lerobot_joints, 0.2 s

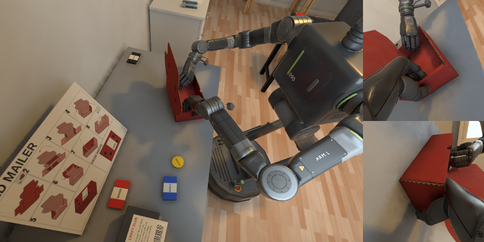R joints 2 52 -6 103 89 -49 -108, 461 -316 785, 70 1 -71, -2 100 -1, 23, tips 15 28 124, 21 66 126, 4 66 125, -13 67 122, -28 69 109. L joints 68 20 -82 94 73 -50 -20, 432 -85 819, 11 -7 -99, -3 100 -7, 5, tips 15 -36 124, 21 -56 125, 4 -56 125, -13 -56 121, -28 -56 109. Torso joints 268. Base. Camera 651 392 1503, -19 -53 -83, -98 19 10
{"right_j1.pos": 1.5, "right_j2.pos": 51.6, "right_j3.pos": -6.0, "right_j4.pos": 102.8, "right_j5.pos": 88.6, "right_j6.pos": -48.6, "right_j7.pos": -107.9, "right_grip.pos": 24, "right_thumb_x.pos": 15.3, "right_thumb_y.pos": 27.7, "right_thumb_z.pos": 124.3, "right_index_x.pos": 21.0, "right_index_y.pos": 66.0, "right_index_z.pos": 125.6, "right_middle_x.pos": 4.2, "right_middle_y.pos": 65.6, "right_middle_z.pos": 125.3, "right_ring_x.pos": -12.9, "right_ring_y.pos": 66.5, "right_ring_z.pos": 121.9, "right_little_x.pos": -27.5, "right_little_y.pos": 68.6, "right_little_z.pos": 109.3, "left_j1.pos": 67.9, "left_j2.pos": 19.7, "left_j3.pos": -81.9, "left_j4.pos": 93.8, "left_j5.pos": 73.0, "left_j6.pos": -49.5, "left_j7.pos": -20.2, "left_grip.pos": 5, "left_thumb_x.pos": 15.2, "left_thumb_y.pos": -35.8, "left_thumb_z.pos": 124.0, "left_index_x.pos": 21.3, "left_index_y.pos": -55.9, "left_index_z.pos": 124.6, "left_middle_x.pos": 4.4, "left_middle_y.pos": -55.9, "left_middle_z.pos": 125.3, "left_ring_x.pos": -12.6, "left_ring_y.pos": -56.4, "left_ring_z.pos": 121.4, "left_little_x.pos": -27.7, "left_little_y.pos": -56.2, "left_little_z.pos": 109.3, "t1.pos": 267.6, "forward.pos": 0.0, "left.pos": 0.0, "turn_left.pos": 0.0}

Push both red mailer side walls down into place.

{"right_j1.pos": 0.1, "right_j2.pos": 50.1, "right_j3.pos": -5.2, "right_j4.pos": 101.7, "right_j5.pos": 90.2, "right_j6.pos": -47.4, "right_j7.pos": -112.9, "right_grip.pos": 23, "right_thumb_x.pos": 15.2, "right_thumb_y.pos": 27.8, "right_thumb_z.pos": 124.3, "right_index_x.pos": 21.0, "right_index_y.pos": 65.0, "right_index_z.pos": 125.6, "right_middle_x.pos": 4.2, "right_middle_y.pos": 65.1, "right_middle_z.pos": 125.3, "right_ring_x.pos": -12.9, "right_ring_y.pos": 65.5, "right_ring_z.pos": 122.0, "right_little_x.pos": -27.5, "right_little_y.pos": 68.0, "right_little_z.pos": 109.3, "left_j1.pos": 67.8, "left_j2.pos": 19.7, "left_j3.pos": -82.0, "left_j4.pos": 93.6, "left_j5.pos": 72.9, "left_j6.pos": -49.5, "left_j7.pos": -20.1, "left_grip.pos": 0, "left_thumb_x.pos": 16.2, "left_thumb_y.pos": -49.5, "left_thumb_z.pos": 119.5, "left_index_x.pos": 20.9, "left_index_y.pos": -50.0, "left_index_z.pos": 122.5, "left_middle_x.pos": 4.3, "left_middle_y.pos": -52.0, "left_middle_z.pos": 123.8, "left_ring_x.pos": -12.3, "left_ring_y.pos": -55.2, "left_ring_z.pos": 121.4, "left_little_x.pos": -27.4, "left_little_y.pos": -54.8, "left_little_z.pos": 108.9, "t1.pos": 267.0, "forward.pos": 0.0, "left.pos": 0.0, "turn_left.pos": 0.0}
